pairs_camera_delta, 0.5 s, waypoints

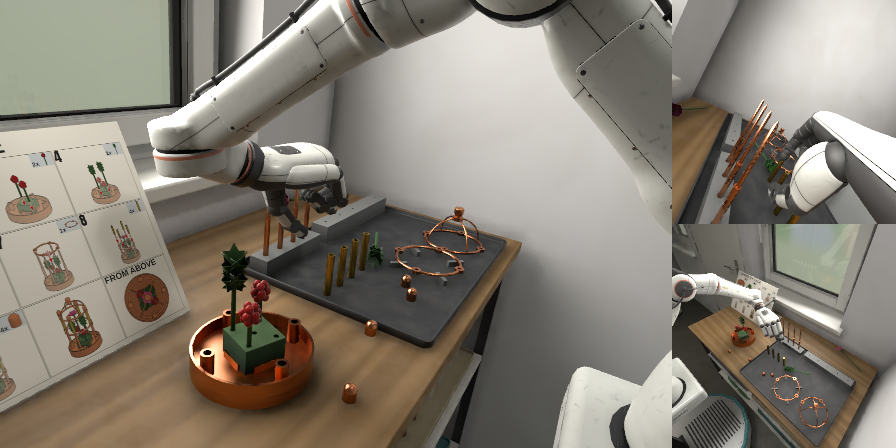R -36 -12 826, 24 68 69, 74 -59 33, 27, tips 21 33 176, 22 100 178, 9 62 105, -14 57 94, -31 55 84. Base. Camera 412, 11 -93 -36

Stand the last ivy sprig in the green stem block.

position x=+86 y=-12 z=+104 rotation rx=-4.4 ry=+17.3 rz=+30.1 grip=-1 thumb thumb_x=+0 thumb_y=+0 thumb_z=+0 index index_x=+0 index_y=+0 index_z=+0 middle middle_x=+0 middle_y=+1 middle_z=+0 ring ring_x=+0 ring_y=+0 ring_z=+0 little little_x=+0 little_y=+0 little_z=+0 | base forward=+0 left=+0 turn_left=+0.0
